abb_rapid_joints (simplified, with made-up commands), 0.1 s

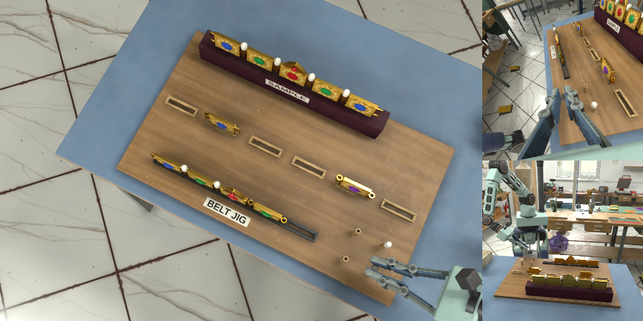R joints 39 43 5 111 57 60 30, 479 -52 121, 28 75 -61, 94 -34 0, 11. Torso joints 436. Base. Camera 408 189 1039, 25 3 -97, 12 -99 0
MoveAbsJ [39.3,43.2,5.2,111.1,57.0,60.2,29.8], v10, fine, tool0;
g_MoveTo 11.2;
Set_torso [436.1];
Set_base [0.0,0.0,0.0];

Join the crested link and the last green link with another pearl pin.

MoveAbsJ [36.0,41.9,7.5,112.5,60.1,57.1,31.6], v300, fine, tool0;
g_MoveTo 0.3;
Set_base [0.0,0.1,0.0];
